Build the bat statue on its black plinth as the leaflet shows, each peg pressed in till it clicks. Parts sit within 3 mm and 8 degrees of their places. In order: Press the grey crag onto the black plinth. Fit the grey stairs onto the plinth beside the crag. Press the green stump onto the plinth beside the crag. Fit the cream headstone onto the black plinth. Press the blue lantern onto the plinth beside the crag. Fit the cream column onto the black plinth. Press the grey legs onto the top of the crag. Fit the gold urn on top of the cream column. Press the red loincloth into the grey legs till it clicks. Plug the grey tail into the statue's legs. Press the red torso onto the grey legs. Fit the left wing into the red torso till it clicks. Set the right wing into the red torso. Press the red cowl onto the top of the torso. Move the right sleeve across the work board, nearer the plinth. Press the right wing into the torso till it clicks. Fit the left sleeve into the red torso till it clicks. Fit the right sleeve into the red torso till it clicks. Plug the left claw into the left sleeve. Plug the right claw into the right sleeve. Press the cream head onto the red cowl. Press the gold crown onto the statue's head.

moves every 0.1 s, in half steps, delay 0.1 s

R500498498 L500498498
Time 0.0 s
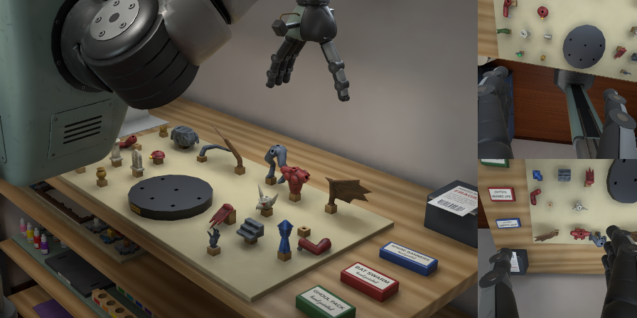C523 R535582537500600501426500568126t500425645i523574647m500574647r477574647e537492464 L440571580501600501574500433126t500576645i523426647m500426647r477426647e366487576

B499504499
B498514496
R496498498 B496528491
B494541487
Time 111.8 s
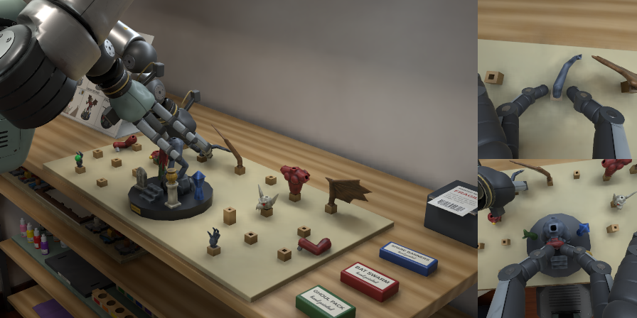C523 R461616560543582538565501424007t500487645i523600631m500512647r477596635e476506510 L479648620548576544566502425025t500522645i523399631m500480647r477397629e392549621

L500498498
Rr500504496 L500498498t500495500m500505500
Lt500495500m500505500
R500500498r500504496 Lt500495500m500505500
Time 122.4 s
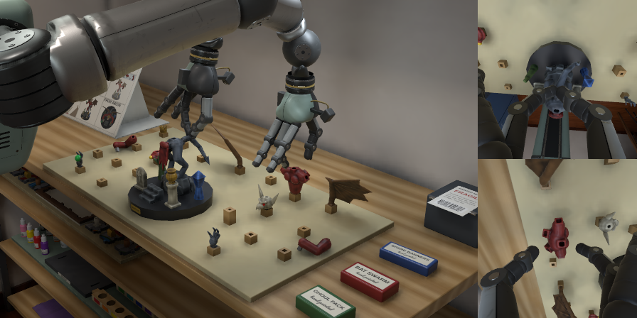C523 R533630566500600500425500434052t500465645i523600631m500534647r477596635e503537500 L477618575483598491564504424000t500506644i523404634m500493647r477401633e417524592

hold
hold
R496512498 L487514493
R494526499 L494504499i500499500
R494530499 L500494504t500499500i500498499m500507497r500499499
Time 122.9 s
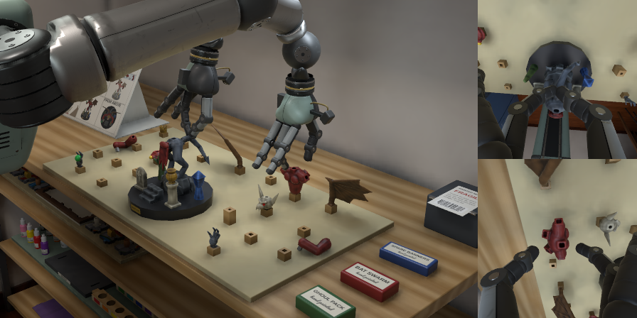C523 R533632566500600500425500434052t500465645i523600631m500534647r477596635e503538500 L477618575482598490564504424000t500507644i523404634m500493647r477401633e417524591

R496526498500500498500 L505486507t500503501i500496497m500500499r500497498
R498522500 L505486506t500507501i500496496m500494500r500496497
R496516500
R496508498
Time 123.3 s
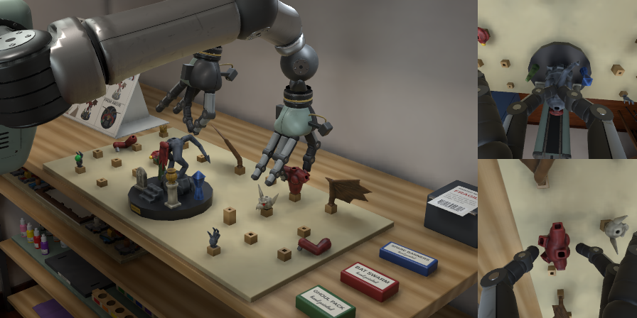C523 R533638566501600500425500434052t500465645i523600631m500534647r477596635e503541501 L478616576481598490564505423001t500510645i523402633m500491647r477399630e418523589

L496500500i500498498
Lm500499500
Rt500502500i500502498m500498500r500507494
Rt500505500m500495500 Li500498498
Rm500495500 Li500497498
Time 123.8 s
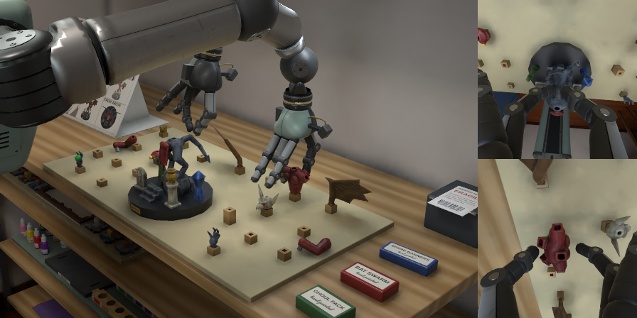C523 R533639566501600500425501434051t500465645i523600631m500534647r477596635e503542501 L478616576481598490564505423007t500513645i523403634m500488647r477398629e419523589

Rt500505500m500495500
Rt500505500m500495500
Rt500505500m500495500 Li500496497
Rt500505500m500495500 Li500496496
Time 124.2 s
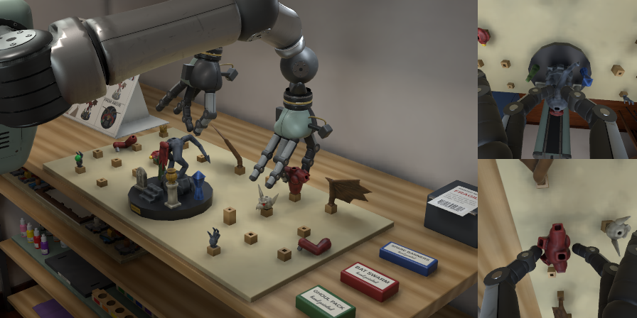C523 R533639566501600500425501434040t500470645i523600632m500528647r477601631e503542501 L478616576481598490564505423008t500514645i523403634m500488647r477397629e419523589

Rt500505500m500495500 Li500496496
Rt500505500m500495500 Li500496497
Rt500506500m500499500
hold
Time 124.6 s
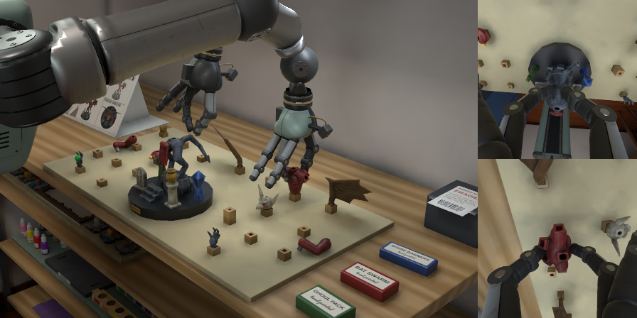C523 R533638566501600500425501434033t500474645i523600632m500524647r477601631e503542501 L478616576481598490564505423008t500514645i523399630m500488647r477397629e419523589

Rt500502499m500497499
Rt500514495i500501499m500477492r500499500
Rt500526489i500498501m500460480r500497502
Rt500535482i500495504m500451469r500494505
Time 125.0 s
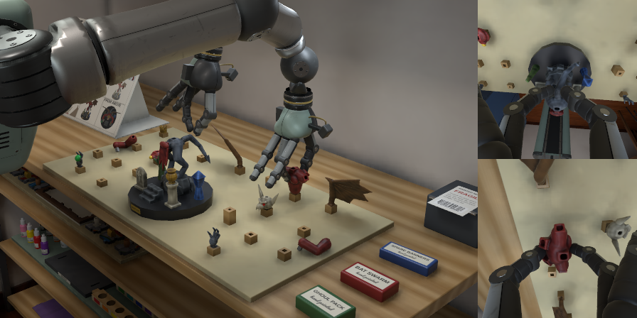C523 R533638566501600500425501434031t500475645i523599632m500523647r477600631e503542501 L478616576481598490564505423008t500514645i523397629m500488647r477397629e419523589

Ri500494504m500453470r500495504
Rt500532484i500496503m500456473r500496503
Rt500525489i500496503m500462480r500495504
Rt500519493i500497502m500470487r500494504
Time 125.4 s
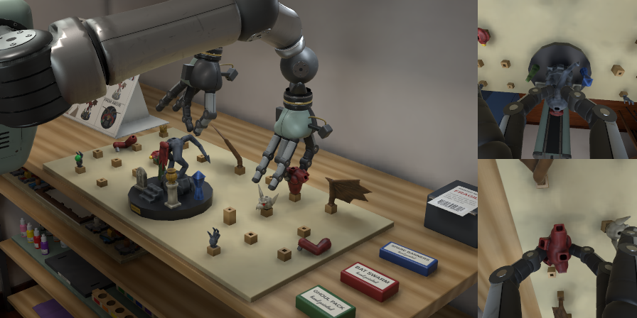C523 R533639566501600500425501434027t500477644i523590639m500521646r477592638e503542501 L478616576481598490564505423008t500514645i523397629m500488647r477397629e419523589

R498496500t500516495m500476491r500496502 L498496500
R498488498t500518494i500499500m500473489r500499501 L498484502
R496476498t500521492i500501499m500468485r500498501 L497474510502502496500
R494462499t500521492i500499500m500469486r500497502 L486478534507504487500
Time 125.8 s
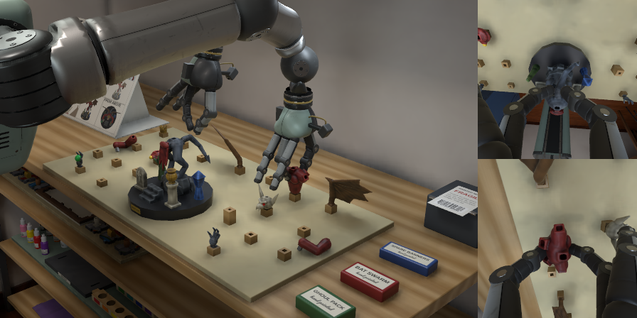C523 R533638566500600500425500434028t500476645i523586642m500522647r477587641e503542501 L478615577481598490564505423008t500514645i523397629m500488647r477397629e418522588

R486452500t500516494i500496502m500475490r500498501 L472488558510508479500
R464448502t500518493m500473488r500498501 L461500579511510473500
R442446501t500522492i500496502m500468485 L458510587513512470500t500501500m500498500
R426446501500500502500t500525490i500497501m500464482r500499501 L456518590517512470500t500505500m500495500
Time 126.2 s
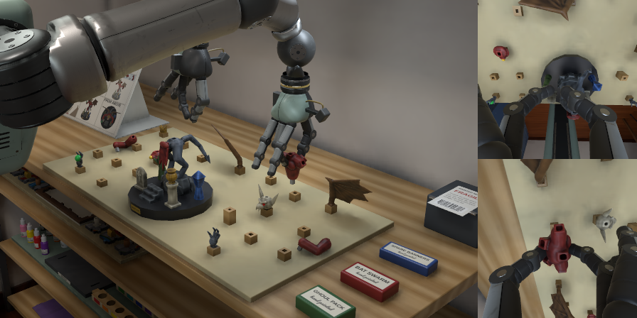C523 R530629566501600500425501434028t500476645i523584643m500522647r477585642e503536499 L474613588494600497560501420008t500514645i523397629m500488647r477397629e406518600

R417448499t500528488i500497501m500460478r500498501e491462493 L458522585517512470500t500508500m500492500
R411450498498500502500t500530485i500497501m500456473r500499500e482452498 L458528585517512470500m500493500
R411452498498500502500t500533483i500497501m500452469r500502498e480456502 L459530583517510472500t500505500
R409454500r500500499e476458503 L461536579517510474500e416542554
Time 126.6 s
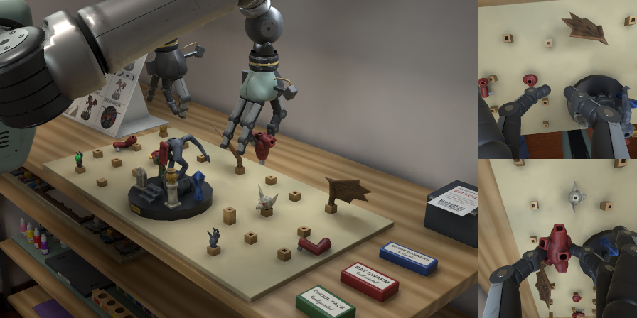C523 R512617566500600500425500434027t500477645i523580644m500522647r477583643e502526495 L466618608517598508552498414020t500519645i523397629m500482647r477397629e385519615

R409456500498500504500r500497501e474456505 L464536569517510476500e416566554
R409458500r500495503e475466509 L471536550514506480500e432570542
R407460499r500495503e477474511 L482532532510504485500e457550525
R415466498e473468511 L493518513e483524510
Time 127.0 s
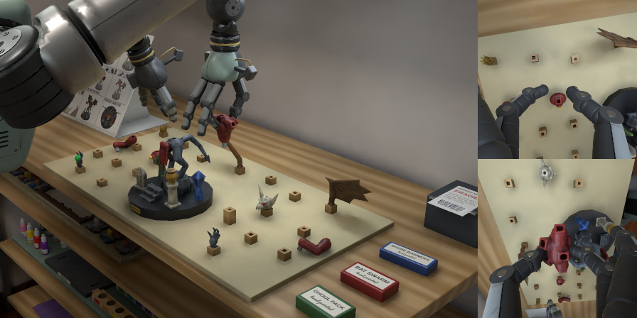C523 R492608567499600500425499434026t500478644i523578645m500522646r477581643e497517495 L459626624535592518545500411024t500522645i523397629m500480647r477397629e367530626

R423470497r500499500e471468513 L498504500504500498500
R431478498498500504500e477482513
R441486497 L500498496500500500500
R458496499r500499500
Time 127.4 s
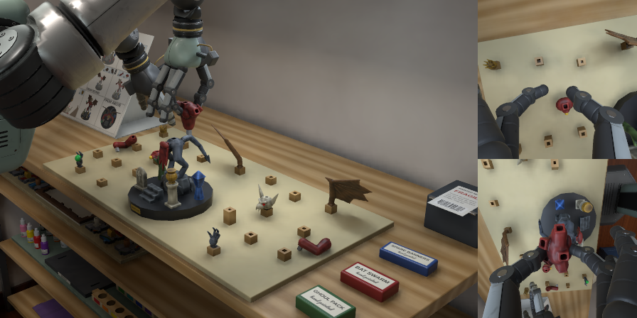C523 R474602567498600499425498434026t500478644i523578645m500522646r477579645e491511497 L458628626539590520544501410024t500522645i523397629m500480647r477397629e364533627

R474504499
R488504497
R496500496
hold
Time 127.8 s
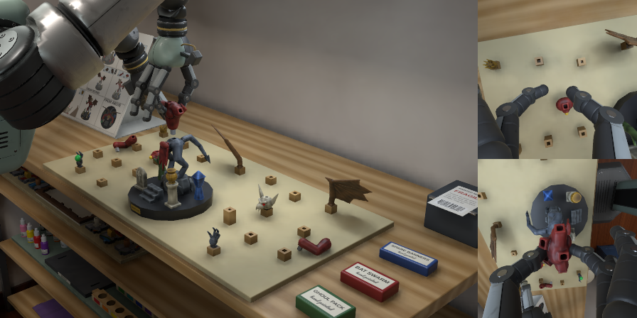C523 R468602568497600499425497434026t500478644i523578645m500522646r477577645e490511498 L458628626539590520544501410024t500522645i523397629m500480647r477397629e364533627

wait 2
L500498498
R502500496 L502498498
R503500494 L504498496
hold
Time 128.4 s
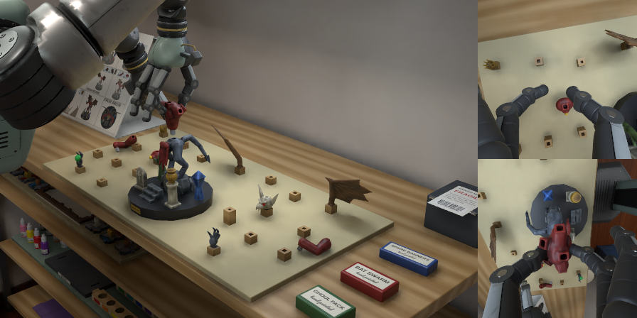C523 R468602567497600499425497434026t500478644i523578645m500522646r477577645e490511498 L458628626538590520544501410024t500522645i523397629m500480647r477397629e364533627

hold
hold
R498500498
R500504498500498500500
R500506498
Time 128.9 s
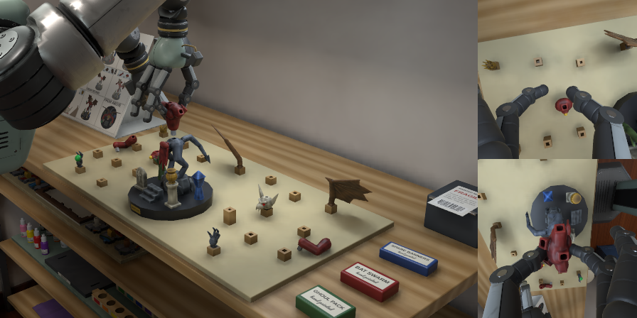C523 R468602567497600499425497434026t500478644i523578645m500522646r477577645e490511498 L459628626538590520544501410024t500522645i523397629m500480647r477397629e364533627

R500504498
R500504498
R500504496
R500504496
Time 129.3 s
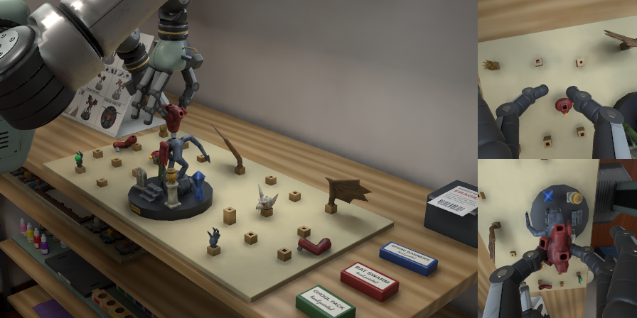C523 R468604567497600499426497433026t500478644i523578645m500522646r477577645e490512499 L459628626538590520544501410024t500522645i523397629m500480647r477397629e364533627

R500502496
hold
hold
R498506498
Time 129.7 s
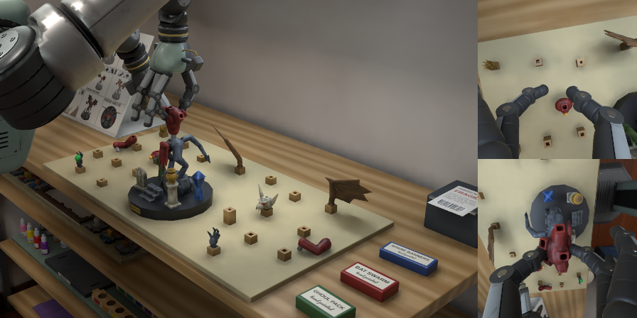C523 R468605567497600499426497433026t500478644i523578645m500522646r477577645e491512499 L459628626538590520544501410024t500522645i523397629m500480647r477397629e364533627

R498512496
R500514496
R501516494
R499516494
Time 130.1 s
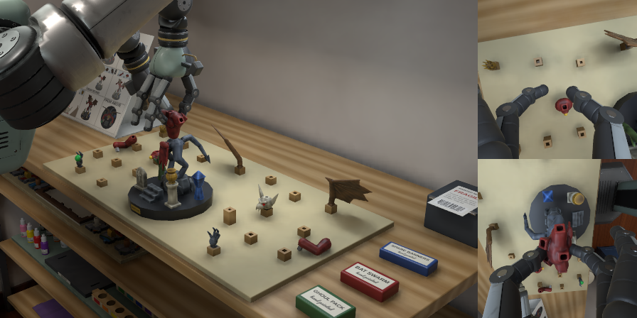C523 R468607567497600499426497433026t500478644i523578645m500522646r477577645e491513499 L459628626538590520544501410024t500522645i523397629m500480647r477397629e364533627

R499520492
R499520494
hold
R499518494 L502498498
hold
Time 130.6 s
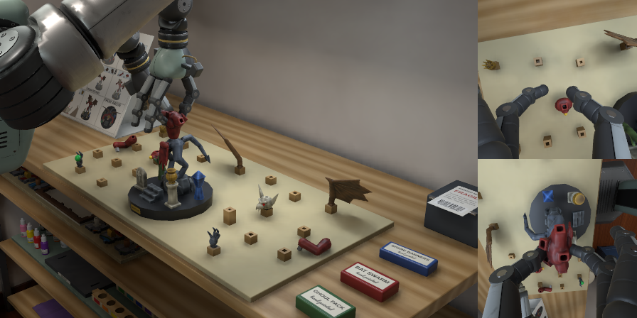C523 R468608567497600499426497433026t500478644i523578645m500522646r477577645e492514499 L459628626539590520544501410024t500522645i523397629m500480647r477397629e365533627

hold
R499510494
R498504496
R498498496
R498492498
R498492498
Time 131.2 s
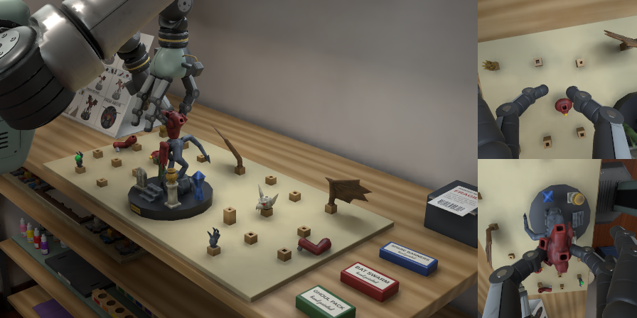C523 R468607567497600499426497433026t500478644i523578645m500522646r477577645e491514499 L459628626538590520544501410024t500522645i523397629m500480647r477397629e365533627

hold
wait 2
R498496496t500525489m500462480
R498498496t500509497m500486495 L500496496
Rt500499500m500500501 L508484485500504498500
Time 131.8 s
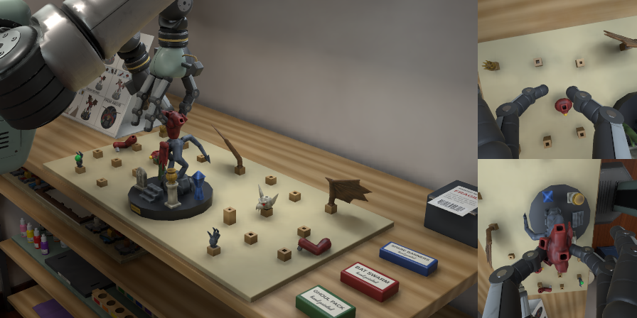C523 R468607567497600499426497433027t500477644i523578645m500522646r477577645e491514499 L459628626538590520544501410024t500522645i523397629m500480647r477397629e364533627

Rm500501500 L521472473500510496500
L538468459499514494500
R500498498t500500499m500500499 L554472445499516492500
R500486498t500498500m500502500 L563476438499516492500
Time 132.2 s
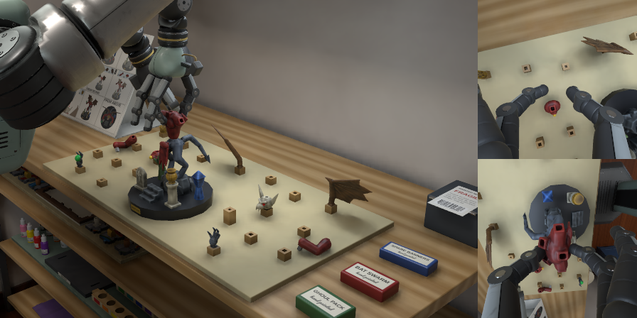C523 R468607567497600499426497433031t500475645i523578645m500524647r477577645e491514499 L465623619543589516537499407024t500522645i523397629m500480647r477397629e366531626

R502470496t500493500i500508496m500507500r500508496 L571480433499516490500e558494483
R511454491t500488500i500514493m500510500r500514492 L573486431499516490500
R524452481t500491501i500514492m500509500r500514492 L571490433499518490500
R546478460504504502500i500513491r500513492e524490449 L571496433501518488500
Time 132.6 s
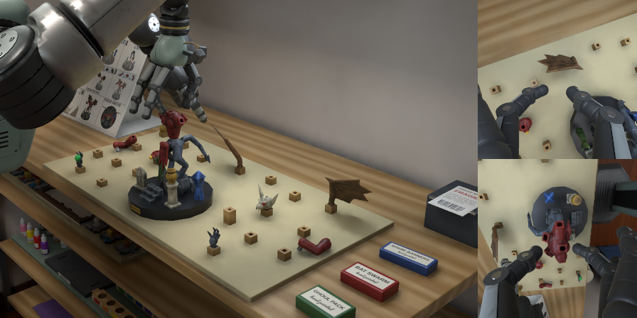C523 R470600566497600499426497433045t500468644i523587640m500531647r477586640e491511497 L481619605550586509525496403024t500522645i523397629m500480647r477397629e378530623

R568510442508510503500i500512491r500510494e548508424 L573500433501518488500
R577526435513514505500t500499500r500508494 L577506433501518488500
R577532435515518506500r500506495 L577510433501518488500
R575536435517520506500i500503498 L573512435501516488500
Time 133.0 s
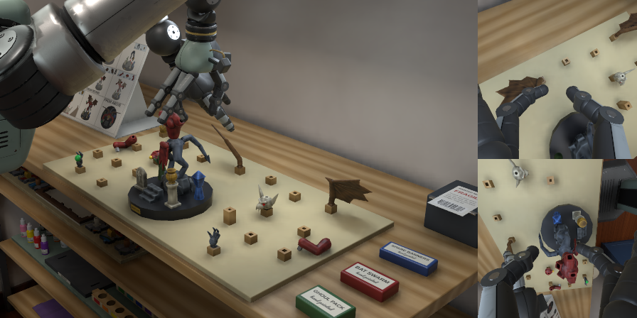C523 R484602555494600506421499439052t500464645i523600631m500534647r477599632e499511481 L498620591558581502511495401024t500522645i523397629m500480647r477397629e390533619

R571538437517520506500 L571516437503516488500
R570540440517520508500i500501499 L569520438503516488500
R570542440517518508500t500502500m500498500r500504496e524552397 L569524438500516486500
R570542440517518508500t500505500m500495500e513550404 L570528440500516486500
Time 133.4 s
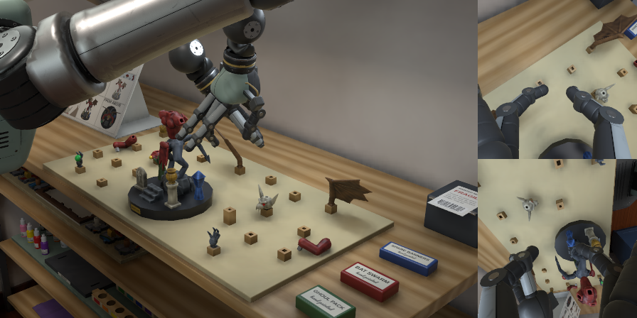C523 R501611542490597520412501452052t500464645i523602630m500534647r477599633e510523457 L514624576565576495498496400024t500522645i523397629m500480647r477397629e404539612

R568544444515518508500t500509500m500491500 L570532442502516486500
R561546449511512507500t500511500m500489500 L568534444503514488500
R553544456506508503500t500504499m500494499 L566538446503514488500
R537540468t500515496i500496503m500479493r500502498 L561538451503512488500
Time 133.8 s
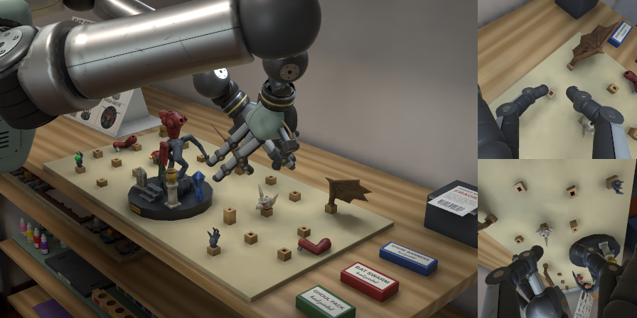C523 R515621530487594531408500462035t500472645i523602629m500525647r477598633e511534437 L531632563570570488485498401024t500522645i523397629m500480647r477397629e416549603

R522532481502502500500t500502500i500501500m500498500r500504496 L553538458503512488500
R509518491t500501500i500501499m500499500 L541532469501510490500
Rt500511497i500498502m500486496r500503497 L530524480501506492500
Rt500500501i500501499m500502502r500505495 L513512490501504494500
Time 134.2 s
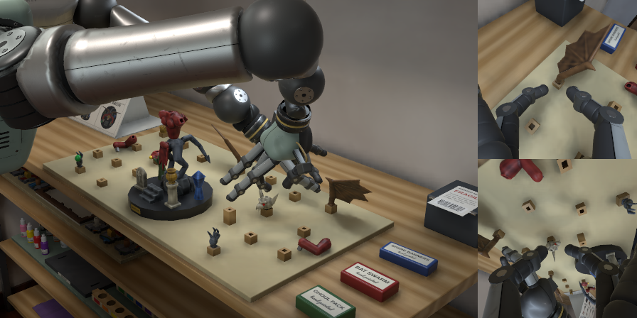C523 R521627526487594533407500463023t500477644i523602630m500518645r477598634e512539432 L542640554574565483477501403024t500522645i523397629m500480647r477397629e424559593

Rt500503500i500501500m500497500r500505496
Rt500496502i500502498m500510503r500504497 L496498502
Rt500497501r500504496
Rr500503497
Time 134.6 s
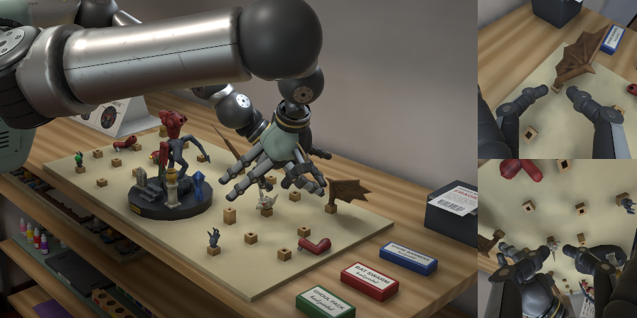C523 R520627526488594532407501463019t500480644i523602629m500516646r477600632e512539432 L544641553575564482476502403024t500522645i523397629m500480647r477397629e425561591

hold
R496498500 L496498500
R494496503 L494498503
L494498503
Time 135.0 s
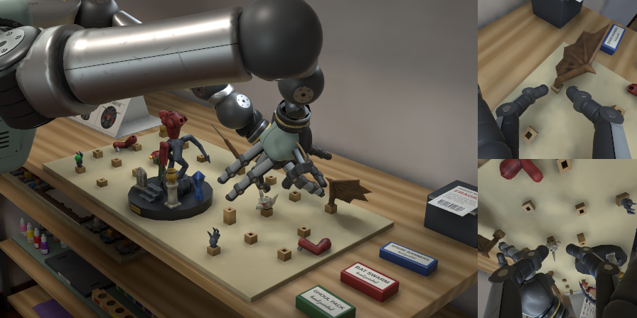C523 R520627526488594532407500463024t500478645i523602629m500520646r477602629e512539432 L544641553575564482476502403024t500522645i523397629m500480647r477397629e425561591

hold
R498498500
hold
L502504498
L511512495
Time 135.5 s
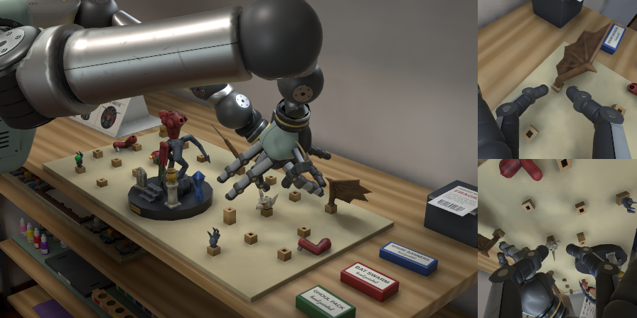C523 R520627526488594532407500463024t500478645i523602629m500520646r477602629e512539433 L543641554575564482476502403024t500522645i523397629m500480647r477397629e425561592

L517518494
L519518494
L515514494
L511510495
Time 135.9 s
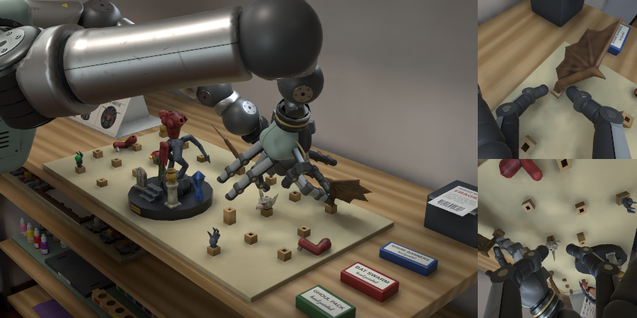C523 R520627526488594532407500463024t500478645i523602629m500520646r477602629e512539433 L547645553575564482476501403024t500522645i523397629m500480647r477397629e428565587

L506506497
hold
hold
Lt500498500m500502500
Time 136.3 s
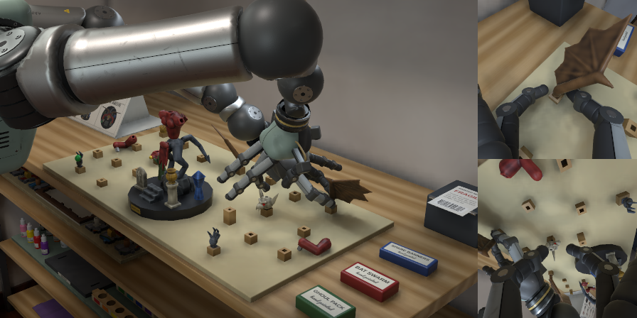C523 R520627526488594532407500463024t500478645i523602629m500520646r477602629e512539433 L549647552575564482476501403024t500522645i523397629m500480647r477397629e429567584

Lt500495500m500505500
Lt500495500m500505500
Lt500495500m500505500
Lt500495500m500506500
Lt500495500m500505500
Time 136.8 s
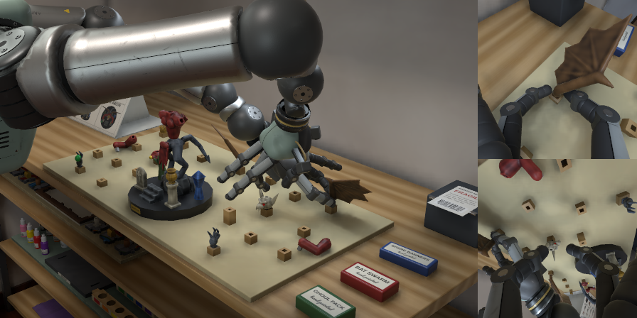C523 R520627526488594532407500463024t500478645i523602629m500520646r477602629e512539433 L550646552575564482476502403014t500517645i523397629m500485647r477397629e429567584

Lt500495500m500506500
Lt500494498i500501501m500509497
Lt500483491i500505504m500527485r500504504
Lt500472483i500506505m500541470r500506505
